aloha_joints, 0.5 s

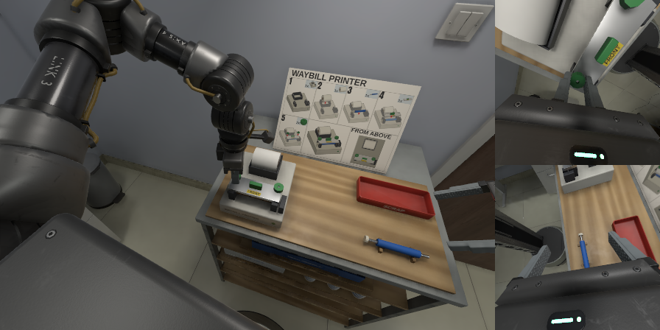R joints 102 59 -104 106 -49 37 -127, 490 -246 204, -8 70 -71, 99 12 0, 110. L joints 113 31 -124 121 -62 6 -71, 455 232 123, 0 0 -100, -92 -40 0, 25. Torso joints 733. Base. Camera 121 34 606, 60 29 -75, 44 -90 0
[1.969, 0.537, -2.160, 2.105, -1.083, 0.113, -1.241, 0.23, 1.775, 1.022, -1.823, 1.846, -0.862, 0.641, -2.214, 1.00, 0.733, 0.000, 0.000, 0.000]

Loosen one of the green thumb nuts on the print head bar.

[1.941, 0.551, -2.113, 2.103, -1.128, 0.101, -0.124, 0.13, 1.775, 1.021, -1.824, 1.845, -0.862, 0.641, -2.214, 1.00, 0.732, 0.000, 0.000, 0.000]
